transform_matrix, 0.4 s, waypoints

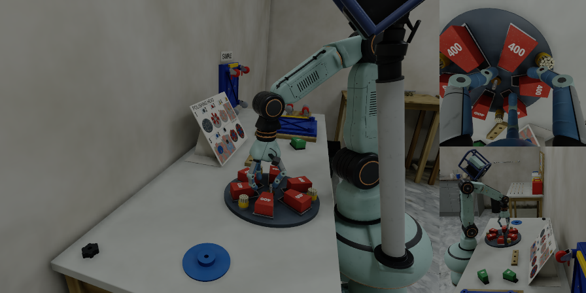R 258 138 93, 0 -1 -100, 100 -2 0, 58, tips 0 -37 146, 32 18 146, -32 19 146. Base. Camera 152 868 499, 31 -88 -36, -94 -33 0
matrix: 0.016 1.000 -0.002 0.258 1.000 -0.016 -0.007 0.138 -0.007 -0.002 -1.000 0.093; gripper: 0.058; thumb: 0.000 -0.037 0.146; index: 0.032 0.018 0.146; middle: -0.032 0.019 0.146
base: 0.000 0.000 0.000

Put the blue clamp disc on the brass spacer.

matrix: 0.016 1.000 -0.002 0.302 1.000 -0.016 -0.008 0.275 -0.008 -0.002 -1.000 0.092; index: 0.032 0.019 0.146
